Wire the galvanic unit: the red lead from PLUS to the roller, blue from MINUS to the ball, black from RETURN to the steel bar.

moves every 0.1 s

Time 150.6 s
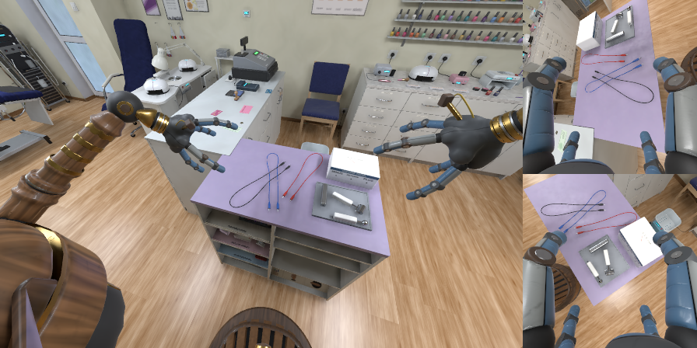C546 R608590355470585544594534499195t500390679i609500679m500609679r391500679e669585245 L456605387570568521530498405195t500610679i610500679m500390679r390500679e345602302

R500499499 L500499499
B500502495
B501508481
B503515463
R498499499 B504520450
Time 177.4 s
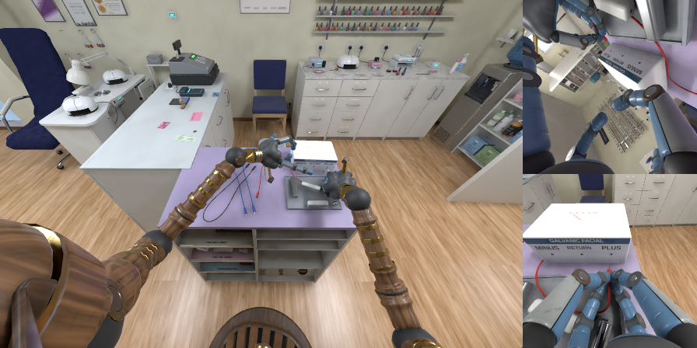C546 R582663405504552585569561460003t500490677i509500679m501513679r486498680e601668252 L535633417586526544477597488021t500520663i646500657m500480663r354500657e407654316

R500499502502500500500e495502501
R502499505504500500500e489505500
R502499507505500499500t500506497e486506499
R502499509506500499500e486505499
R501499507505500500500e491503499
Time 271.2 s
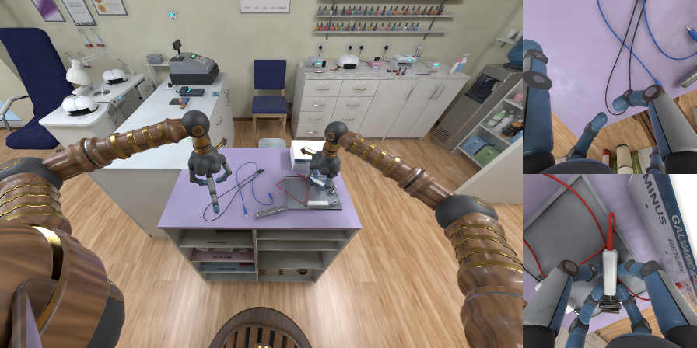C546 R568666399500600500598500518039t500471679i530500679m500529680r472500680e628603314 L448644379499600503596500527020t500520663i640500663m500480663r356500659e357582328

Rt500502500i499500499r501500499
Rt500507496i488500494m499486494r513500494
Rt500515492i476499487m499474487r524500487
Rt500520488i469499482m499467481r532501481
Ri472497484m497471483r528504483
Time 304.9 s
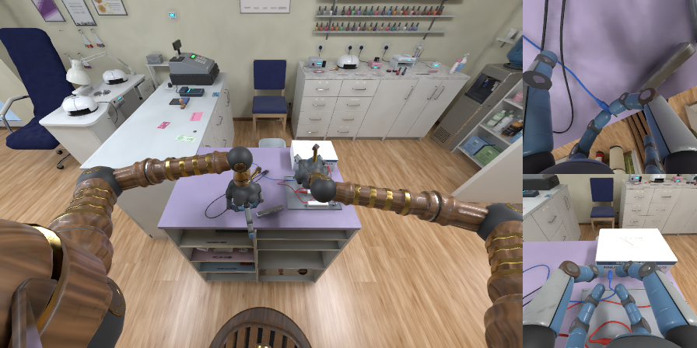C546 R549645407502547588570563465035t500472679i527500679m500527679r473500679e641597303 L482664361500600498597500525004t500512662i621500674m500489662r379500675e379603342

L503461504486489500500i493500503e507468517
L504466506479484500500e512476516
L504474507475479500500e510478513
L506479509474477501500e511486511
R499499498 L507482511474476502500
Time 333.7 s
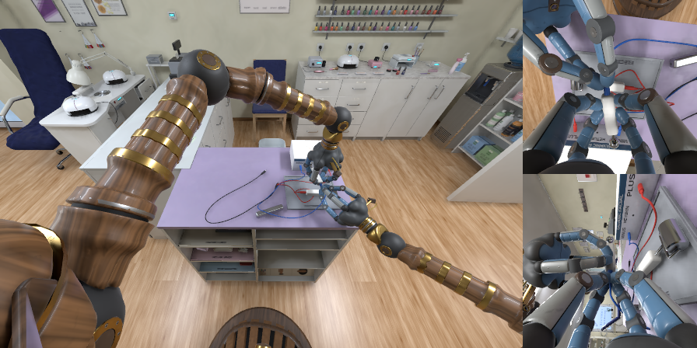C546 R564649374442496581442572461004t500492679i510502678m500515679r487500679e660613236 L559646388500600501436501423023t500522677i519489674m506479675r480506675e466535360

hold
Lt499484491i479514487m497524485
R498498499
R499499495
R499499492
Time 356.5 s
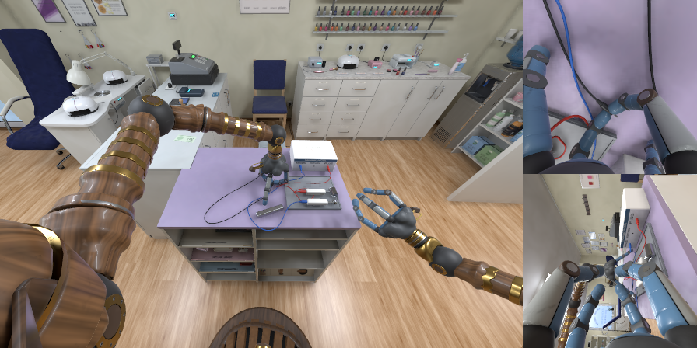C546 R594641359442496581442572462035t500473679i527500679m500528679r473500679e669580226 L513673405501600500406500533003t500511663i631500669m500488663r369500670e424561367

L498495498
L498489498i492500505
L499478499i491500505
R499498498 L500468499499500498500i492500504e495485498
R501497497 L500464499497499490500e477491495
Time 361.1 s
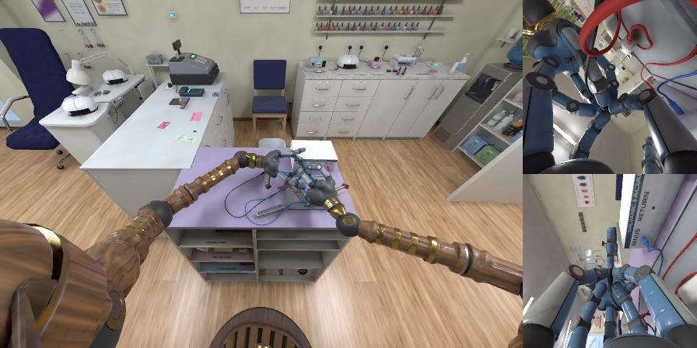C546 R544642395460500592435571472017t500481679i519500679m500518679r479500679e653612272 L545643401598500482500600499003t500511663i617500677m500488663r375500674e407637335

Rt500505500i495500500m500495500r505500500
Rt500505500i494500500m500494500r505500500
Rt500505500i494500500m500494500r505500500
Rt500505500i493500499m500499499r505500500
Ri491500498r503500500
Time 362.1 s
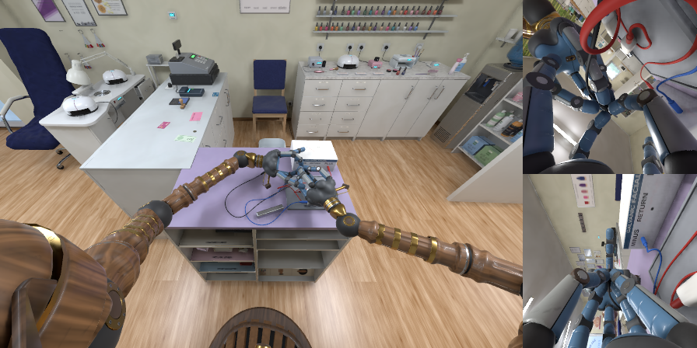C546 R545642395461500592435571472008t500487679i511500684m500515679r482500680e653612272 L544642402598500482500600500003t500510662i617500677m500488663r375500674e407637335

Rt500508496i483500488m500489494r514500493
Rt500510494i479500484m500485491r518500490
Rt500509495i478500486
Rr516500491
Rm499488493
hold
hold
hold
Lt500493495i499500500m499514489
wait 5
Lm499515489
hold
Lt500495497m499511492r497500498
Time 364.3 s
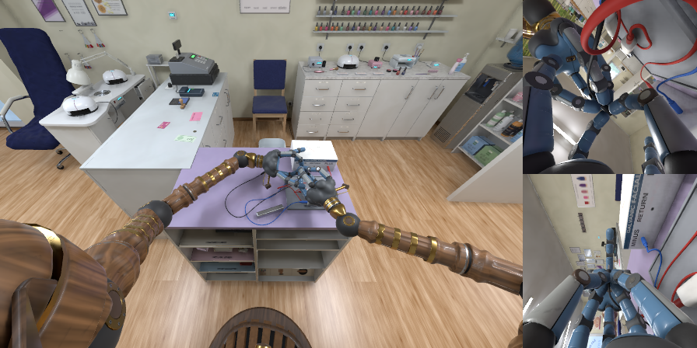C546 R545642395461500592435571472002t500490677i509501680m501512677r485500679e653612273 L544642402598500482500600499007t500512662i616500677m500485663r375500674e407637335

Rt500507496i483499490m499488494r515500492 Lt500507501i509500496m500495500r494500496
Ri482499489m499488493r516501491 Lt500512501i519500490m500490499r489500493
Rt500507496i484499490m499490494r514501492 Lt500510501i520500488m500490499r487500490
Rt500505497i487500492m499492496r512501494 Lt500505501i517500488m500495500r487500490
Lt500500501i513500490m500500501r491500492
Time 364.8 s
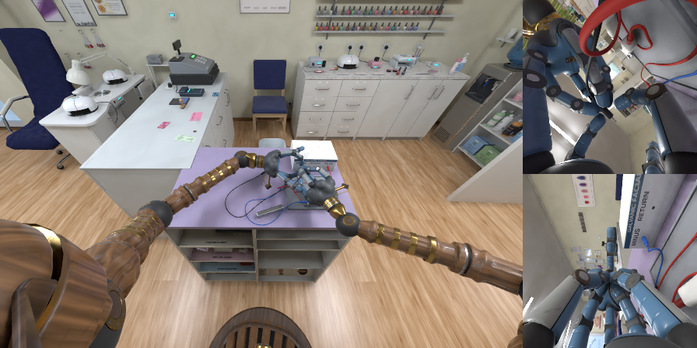C546 R544642395460500592435571472002t500490678i508500680m501512677r484499679e653612273 L545643401598500482500600499029t500524663i636500665m500475662r364500666e407637335

Lt500499500i509500493r491500493
Rm499492495 Lr495500496
Li502500498r495500496
R500499499 Lr495500496
R503500499500500499500 L497499499i501500499
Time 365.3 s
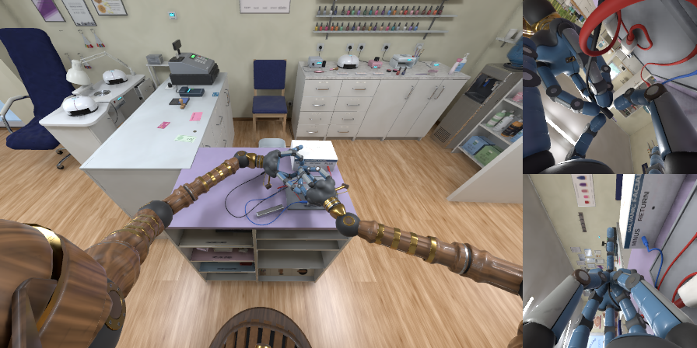C546 R544642395460500592435571472002t500490678i508500680m501512678r484500679e653612272 L545643401598500482500600499026t500523663i645500658m500477663r356500660e407637335

R506502498499500496500 L494499500
R509504498498499488500 L488499501
R511504499498498479500 L483498503500499501500
R512503499497498472500e508437528 L483493510501496505500
R511503499496498468500e503441526 L489489515502494511500t500497500m500503500
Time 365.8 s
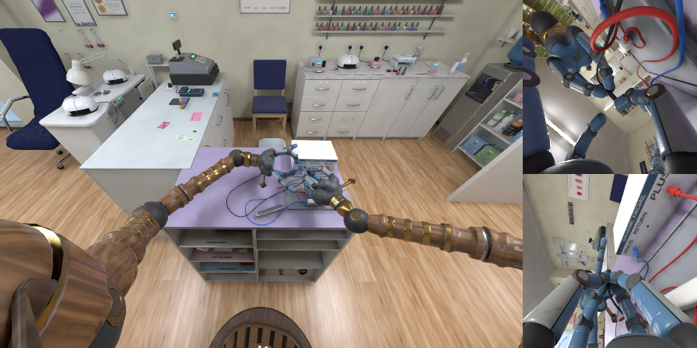C546 R550645395461515591459586469002t500490678i508500680m501512677r484500679e658592279 L538642404599504485496600500026t500523663i646500657m500477663r354500658e402636334

R511504499496498466500t500506496i485500491m499490494r515500492e497444527 L503487513502492515500t500498499i499500501m500503498r501500501
R511504499496498466500t500507496i483500490m499488493r516500491e492446529 L515488509502491516500t500498500i501500500m500502500r500500499
R511505500496498466500t500508496r517500491e487450531 L515492505502494511500t500498499i499500501m500504498r501500501
R511506501496498465500m499488493e476443540 L510495503501497505500t500495497i494500505m500508496r505500504
R510506502497498465500i483499489e464437548 L504497501t500500501i500501500m500500501r499500499
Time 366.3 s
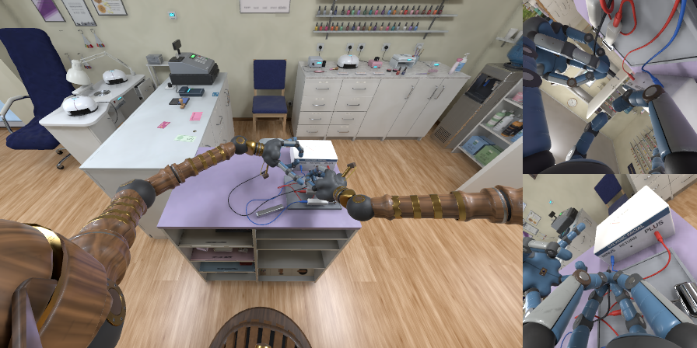C546 R557649395476542587521590462001t500491677i507501680m501511677r484499679e652563295 L543637410597525496475597501017t500519661i644500659m500482661r355500659e396618344

R509505503498498465500m499488493e457442548 Li502500499
R509507506498499466500e461467540
R509509509498499468500i482499490e472493529 Lm500498501
R509513516498500478500e480507522
R508515523499500490500t500508495e486512516
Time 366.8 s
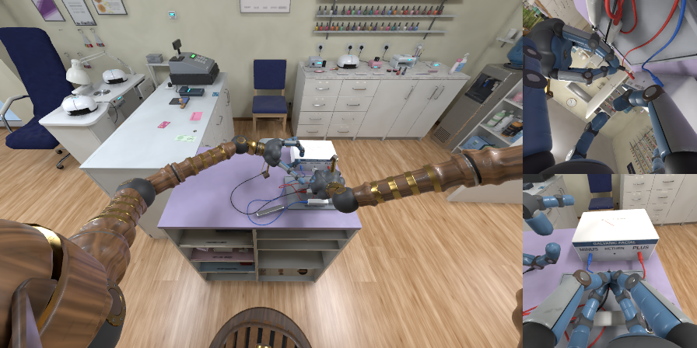C546 R564654399499552586566564462000t500491677i508500680m501511677r485497679e637549312 L544637410597525497475597501020t500520663i645500659m500480663r354500657e397618344

R504512519t500506496i484499491m499490494r514503492e494514508 Li502500498
R501506511t500505497i485499492m499492495r512503493e500513502
Rt500504498i486499493m499492496r511503494e501510500
R500499500
hold
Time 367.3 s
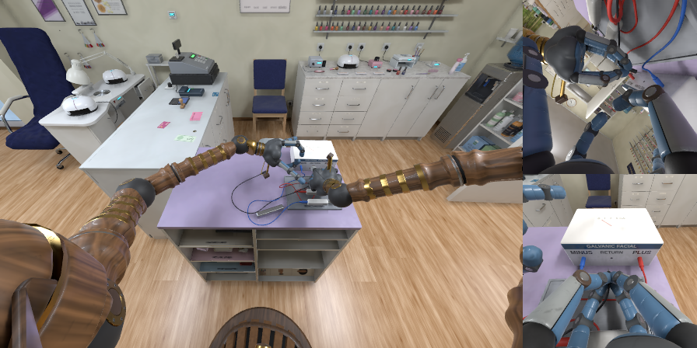C546 R565659406502552585569561461001t500491677i508501681m501512677r485497679e636554314 L544637410597525497475597501020t500520663i644500659m500480663r354500657e396618344

hold
hold
Rr511503494
R500499498i484500492
R501499498 L501499499
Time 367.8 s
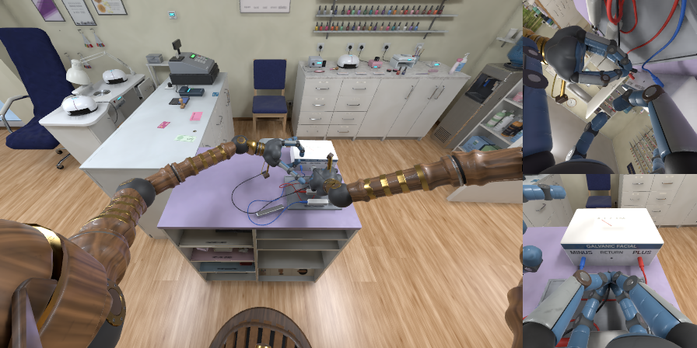C546 R565659406502552585569561461000t500492677i508501681m502512678r486497679e636554314 L544637410597525497475597501020t500520663i644500659m500480663r354500657e396618344

hold
hold
hold
R499497499 L498496498
R499494499 L497490499e498491504
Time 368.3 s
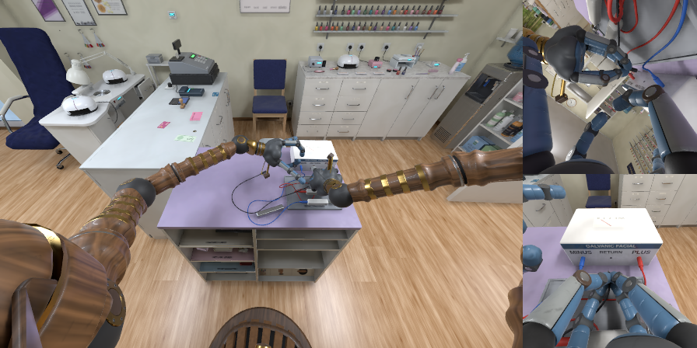C546 R566659406502552585569561461001t500492677i508501682m501512678r486497679e636553313 L544637410597525497475597501020t500520663i644500659m500480663r354500657e396618344

R498488499 L493477500
R493484498 L489464501
R477484496 L486451502e488472507
R460486495499501500500 L484443502e486465508
R446492495498501499500t500505497i483499490m499489494r513503493 L481439503500500500500e487465507
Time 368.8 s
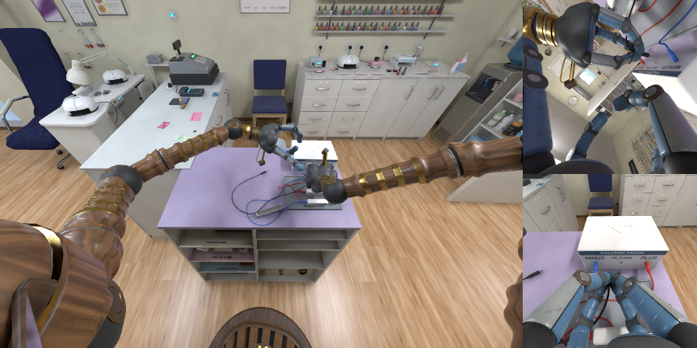C546 R556651405502553585569561461001t500492677i508501682m501512678r486497679e631549318 L538616411597525497475597501020t500520663i644500659m500480663r354500657e388604347

R439498494497500499500i484499490m499490494r512503493 L481441502e489469505
R437501493496500500500t500506497i483499490m499489494r513503493 L485448501e492474504
R438503492496500500500t500504498i485499492m498491495r511503494 L489459501e496480504
R439505492496500499500 L494474500
R441507493496500499500 L498486499
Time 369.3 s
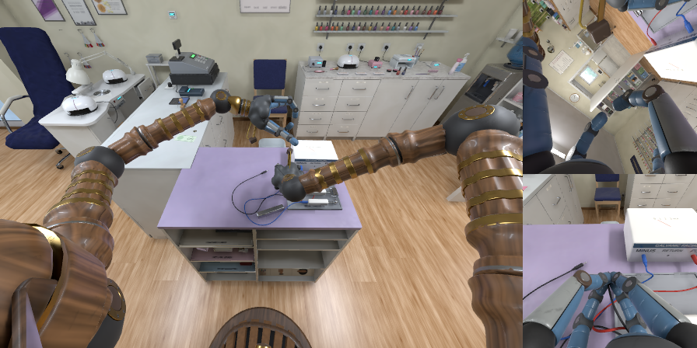C546 R525652402502558581570558457000t500492677i507501682m502512678r486497679e606553334 L531592412597526497474597501020t500520663i644500659m500480663r354500657e383589348

R444510493497500500500 L500494499
R451513493498500500500
R466514495 L501499498
R481516497
R493514498500499501500 L502499498
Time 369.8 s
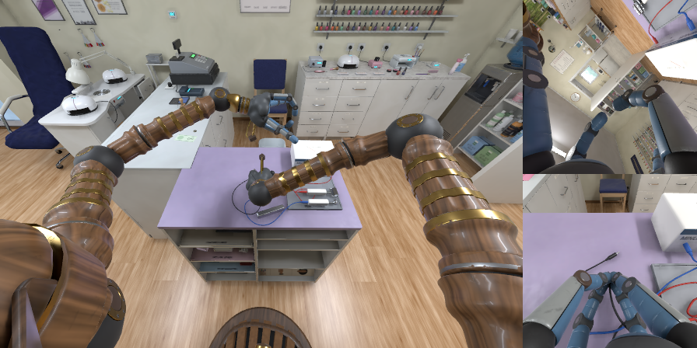C546 R499661400503561579570555454000t500492677i507501682m501512678r486497679e586563342 L530589412597525497475597501020t500520663i644500659m500480663r354500657e384589348

R499510498
R501506498e498504502
R501503499r510503494
Rt500496500i496499496m499499498r502503497
Rt500481501i519499501m499514500r487503499
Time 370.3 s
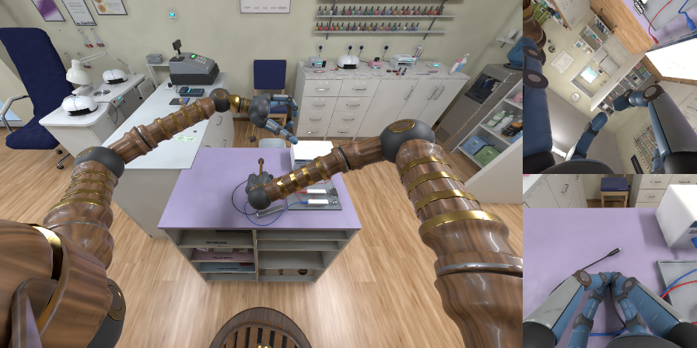C546 R498665400502562579570555455001t500492677i507502682m501512678r486497679e585566342 L530590412597525497475597501020t500520663i644500659m500480663r354500657e383590348

Rt500476502i528498498m499524501r477503501
Rt500477501i532499501m499525501r476501501
Rt500486500i518500498m499516501r485500501
Rt500493500
Ri501500498m500501500
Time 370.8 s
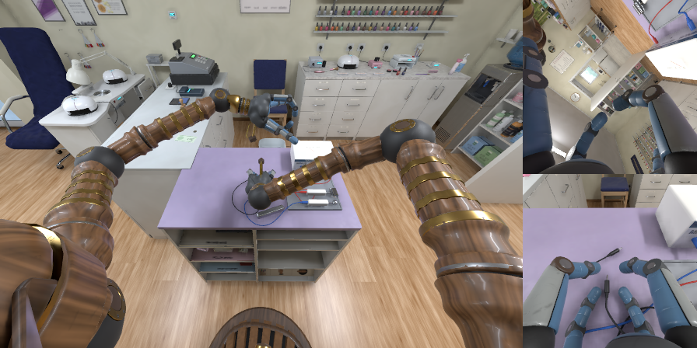C546 R498665400502562579570556455056t500463679i537500679m500538679r462500678e585566342 L530590412597525497475597501020t500520663i644500659m500480663r354500657e383590348

hold
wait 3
R501499498 L502499498
hold
hold
hold
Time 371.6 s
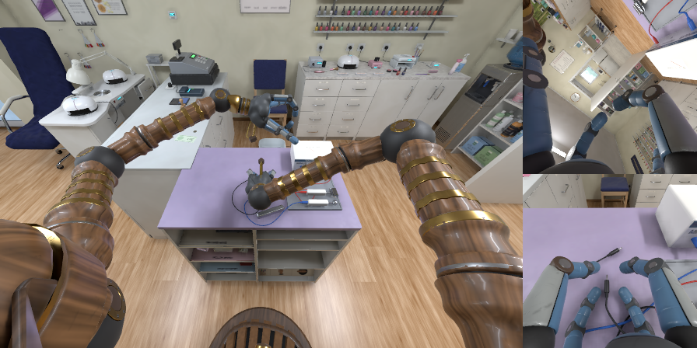C546 R498665399502562579570556455057t500462679i538500679m500538679r462500679e585566342 L530590412597525497475597501020t500520663i644500659m500480663r354500657e383590348

R501497499
R501494499
R501488499
R503481499
R512473500500500503500
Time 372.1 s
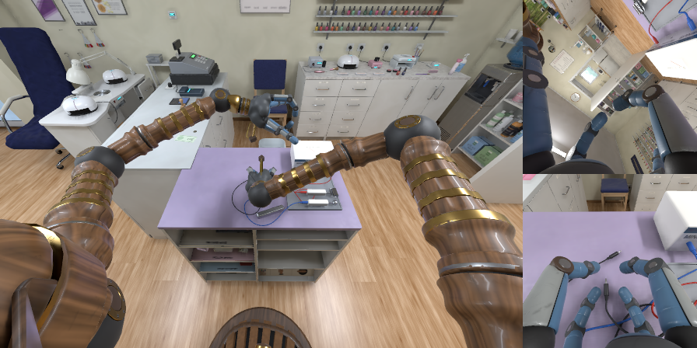C546 R499661399502561579570556455057t500462679i538500679m500538678r462500679e586562342 L530590412597525497475597501020t500520663i644500659m500480663r354500657e383590348

R521468501500499506500t500503500i497500500m500498500r502500500e532475489
R527474502500498514500t500508500i492500500m500492500r508500500e547478482 L501502498
R527483502500496521500t500506500i496500500m500495500r505500500 L499505497500500501500
R527490502499495524500t500504498i494500498m500495498r506500498 L495511496500500503500
R527492502499495526500t500502500i498500500m500498500r502500500e564513464 L490519495501500506500
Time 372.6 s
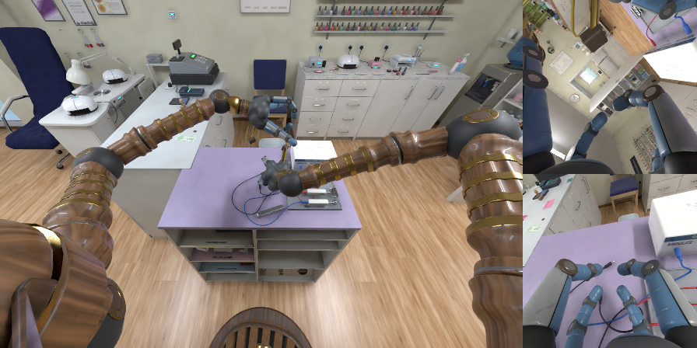C546 R511648401481560578553573457044t500469678i532500678m500532678r468500678e615556330 L529593412596527497473596501020t500520663i644500659m500480663r354500657e382590347

R526493501499495527500t500504501i496500501m500497501r504500501e562519459 L486524494501500510500
R525495500498494527500t500503501i497500501e563536453 L483527494500500516500e493469502
R526496501498494527500t500503500i497500500m500496500r504500500 L484529493500500521500e497452506
R529497502498494529500t500504498i493500497m500494497r506500497 L484530493501500525500e503444508
R531498503497494531500t500501500i499500500m500498500r502500500 L483532492501500527500e511441510
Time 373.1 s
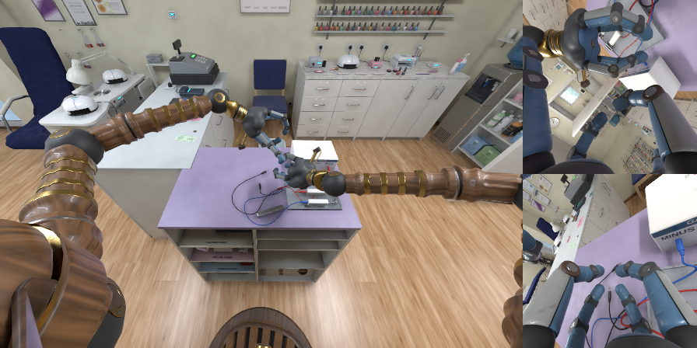C546 R524645402447544572515589457035t500473679i527500678m500527678r473500678e646575304 L520610409583556498444583502020t500520663i644500659m500480663r354500657e378572347

R532498503496494532500 L483533492501500528500e519440511
R531499502495494532500 L483534493501500528500e527445512
R530498503495494531500 L482534493501500529500
R529499503494494530500 L482534493500499529500
R529500502495495525500 L483534493500499528500e546467515
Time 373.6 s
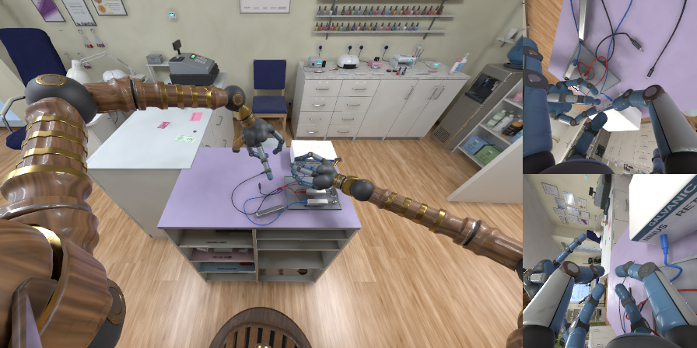C546 R538643404424516563474582448035t500473679i527500679m500527679r473500679e653607278 L509629406548588499412548502020t500520663i644500659m500480663r354500657e390543353

R528499502497497518500 L484535493501500528500e551473515
R521498502498498511500 L484538493501500527500e553484516
R512499501 L484541493501500524500e548496515
L486541494500500516500e534510513
L489538494500500507500e518518510
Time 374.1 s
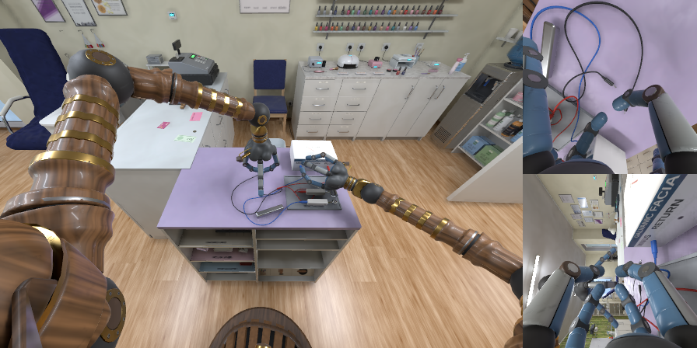C546 R549642405419500559458571443035t500473679i527500679m500527679r473500679e652613273 L498651403504600500400504502020t500520663i644500659m500480663r354500657e412536360

R498499499 L493528495e507516506
L497515497
L500506498
hold
L500499499500500501500
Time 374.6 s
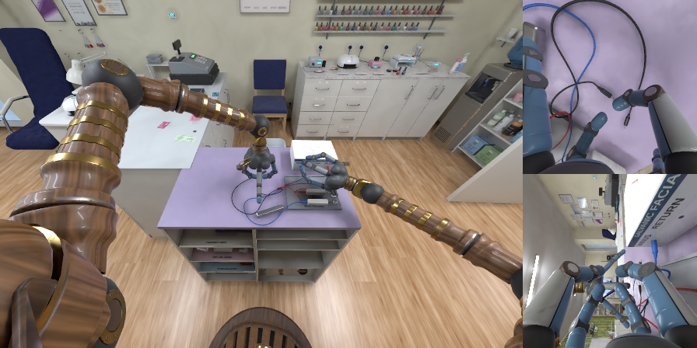C546 R549642405419500559458571443035t500473679i527500679m500527679r473500679e652613273 L496661402500600500400500502020t500520663i644500659m500480663r354500657e414540361

hold
hold
hold
hold
R498499499 L498499499
R497499499 L497499500
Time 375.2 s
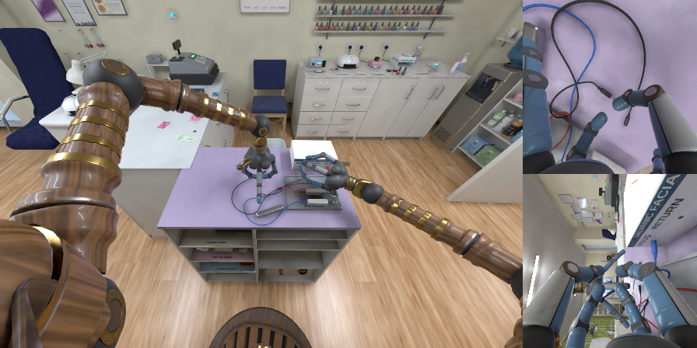C546 R549642405419500559458571443035t500473679i527500679m500527679r473500679e652613273 L496661402499600500400499502020t500520663i644500659m500480663r354500657e414540361

hold
hold
L498506498500501499500
L498514497500502499500
L498520497500503499500
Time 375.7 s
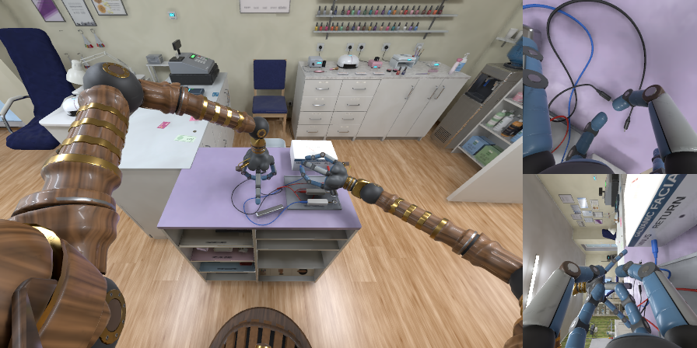C546 R549642405419500559458571443035t500473679i527500679m500527679r473500679e652613273 L495664402500600500400500503020t500520663i644500659m500480663r354500657e413542361

L498522497500503499500e504515504
L498519498501502500500
L499513499
L499507499
L498504499
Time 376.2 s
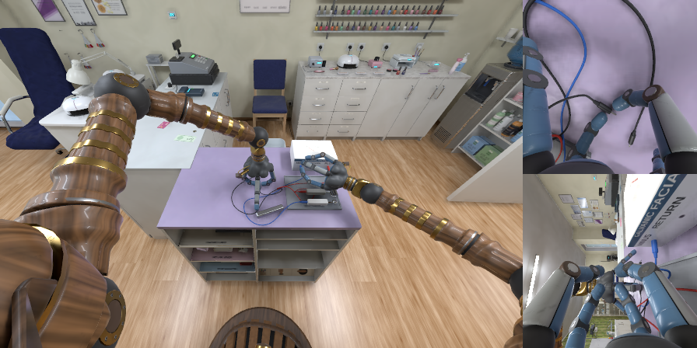C546 R549641405419500559458571443035t500473679i527500679m500527679r473500679e652613273 L495673401500600500400500506020t500520663i644500659m500480663r354500657e414547363

hold
hold
Lt500497500i502500498m500503500
Lt500495500m500505500
Lt500495500m500505500
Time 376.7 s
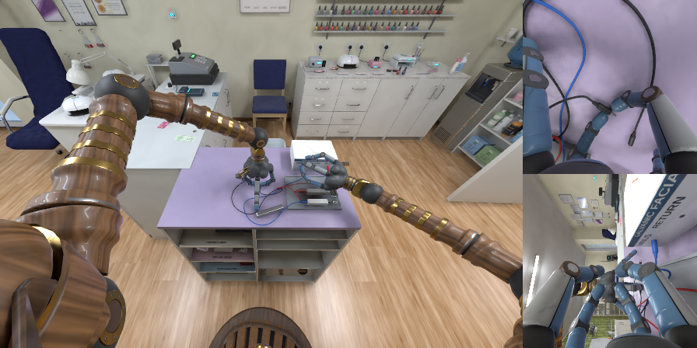C546 R549641405419500559458571443035t500473679i527500679m500527679r473500679e652613273 L495674401500600500400500506014t500516663i643500660m500483663r354500657e414548363

Lt500495500m500505500
Lt500495500m500505500
Lt500495500m500506500
Lt500498498i502500498m500503497r501500501
Lt500496495i499500500m500508493r505500505
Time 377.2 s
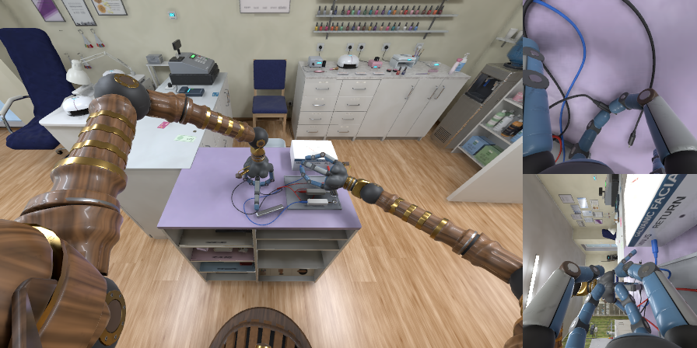C546 R549641405419500559458571443035t500473679i527500679m500527679r473500679e652613273 L495674401500600500400500506006t500512664i643500661m500487664r354500658e414547363

Lt500493492i495500504m500512489r508500506
Li493500506r508500506
Lt500492494i493500505m499512491r508500506
Lt500492495i493500505m499512492r508500506
Lr508500505
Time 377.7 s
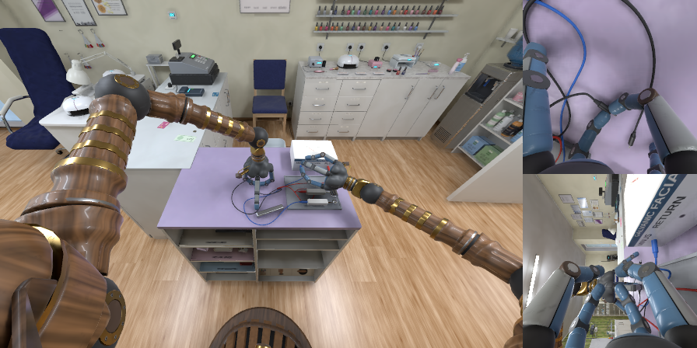C546 R549641405419500559458571443035t500473679i527500679m500527679r473500679e652613273 L495674402500600500400500506004t500511662i636500666m501488662r365500666e414548363

Li492500505r508500505
Li492500505r508500505
Li492500505r508500505
hold
Li492500505r508500505
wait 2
R498499500500500501500 L499501498i492500505r508500505
L499499498
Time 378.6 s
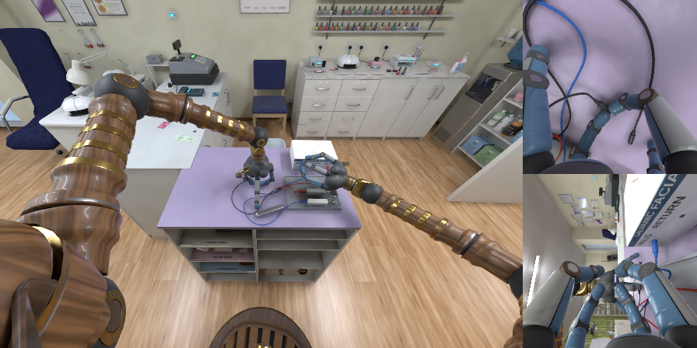C546 R548641405419500559458571443035t500473679i527500679m500527679r473500679e652614274 L495673402500600500400500506004t500511662i632500668m501488662r370500669e414547363

L499495499i492500505r508500505
L499489499i492500505r508500505
L502479499i492500504r509500504e500489498
L505471499500500498500e498487497
R499499499 L510469500499497489500i495500502r505500502e481495494
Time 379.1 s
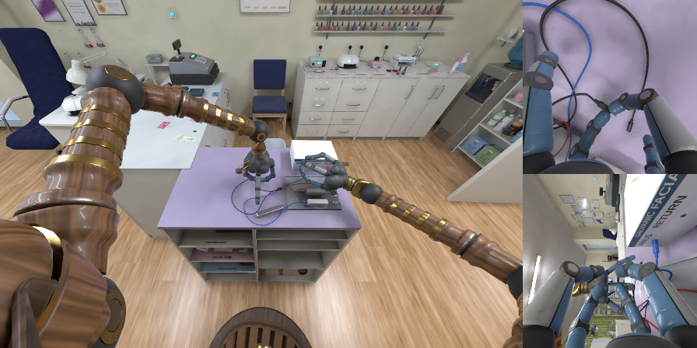C546 R548642405419500559458570443035t500473679i527500679m500527679r473500679e652614273 L496666401501600501400501506004t500511662i622500674m501488662r381500675e413542361

L514473500499495479500i495500502e461509490
L514480502500493473500e448523486
L513486501500492469500e444536483
L513487501501492467500e443547479
L515488501503492466500e446559476
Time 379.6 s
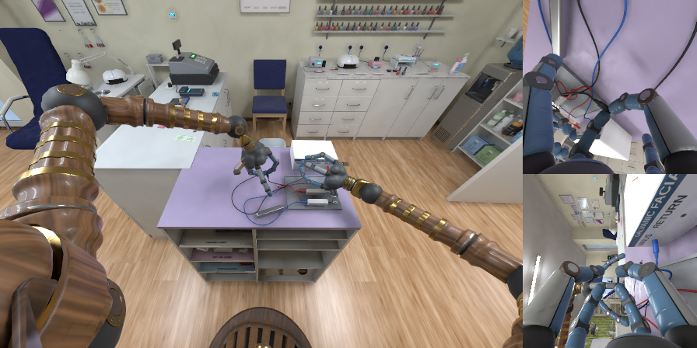C546 R548641405419500559458570443035t500473679i527500679m500527679r473500679e652614274 L506653402548588504413548494004t500511662i616500677m501488662r384500677e387553353

L516490500504492467500e454568474
L516492500504493468500e465570474
L516494500505493471500
L515495500505493474500e484576473
L514495500505494476500e491574472
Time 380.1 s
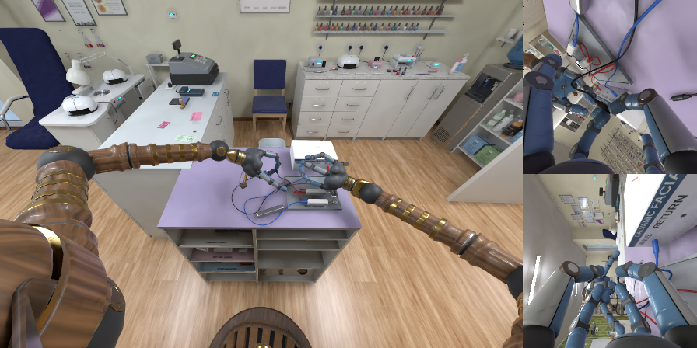C546 R548642405419500559458570443035t500473679i527500679m500527679r473500679e652614274 L517648404585549518452587490004t500511662i616500677m501488662r384500677e369587339

L511496499505495480500e498569473
L510497499505495483500e505567473
L510498499505495484500e511568471
L510497500504495485500e517569468
L513496500504496485500e525567469
